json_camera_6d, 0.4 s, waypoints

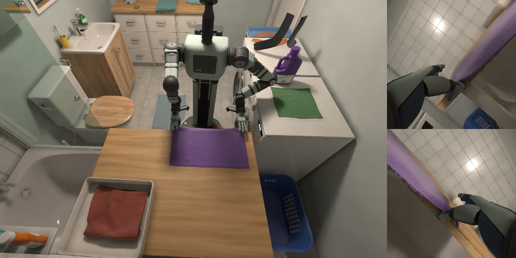R -115 -4 1235, -3 96 29, -2 29 -96, 74, tips 29 33 104, 22 116 87, 3 123 91, -14 117 86. L 308 7 1230, -2 96 28, 3 -28 96, 74, tips 31 -33 103, 22 -116 86, 4 -123 91, -14 -117 87. Base. Camera 1821, 0 -58 -81
{"right": {"position": [-0.115, -0.004, 1.235], "rotation": [0.999, 0.033, -0.011, -0.020, 0.292, -0.956], "gripper": 0.074, "thumb": [0.029, 0.033, 0.104], "index": [0.022, 0.116, 0.087], "middle": [0.003, 0.123, 0.091], "ring": [-0.014, 0.117, 0.086]}, "left": {"position": [0.308, 0.007, 1.230], "rotation": [-0.999, -0.029, 0.027, 0.034, -0.280, 0.960], "gripper": 0.074, "thumb": [0.031, -0.033, 0.103], "index": [0.022, -0.116, 0.086], "middle": [0.004, -0.123, 0.091], "ring": [-0.014, -0.117, 0.087]}, "base": [0.000, 0.000, 0.000]}

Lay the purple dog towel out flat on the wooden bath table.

{"right": {"position": [-0.115, -0.013, 1.216], "rotation": [0.999, 0.033, -0.011, -0.020, 0.292, -0.956], "gripper": 0.075, "thumb": [0.030, 0.032, 0.104], "index": [0.022, 0.117, 0.085], "middle": [0.003, 0.123, 0.091], "ring": [-0.014, 0.117, 0.087]}, "left": {"position": [0.308, -0.004, 1.213], "rotation": [-0.999, -0.029, 0.027, 0.034, -0.279, 0.960], "gripper": 0.074, "thumb": [0.031, -0.033, 0.103], "index": [0.022, -0.116, 0.086], "middle": [0.004, -0.124, 0.091], "ring": [-0.014, -0.118, 0.087]}, "base": [0.000, 0.000, 0.000]}
